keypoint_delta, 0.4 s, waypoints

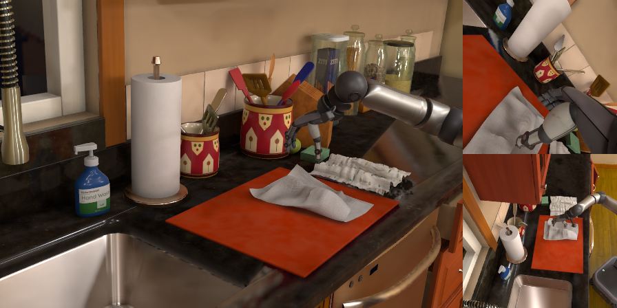R 191 433 1298, 0 100 3, -77 -2 64, 70, tips 12 -2 105, 18 80 106, 3 81 106, -10 81 103. Camera 1487, 2 33 95, 100 -5 0

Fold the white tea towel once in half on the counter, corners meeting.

R502498480501498501499501484t500501500i500500500m500500500r500500500
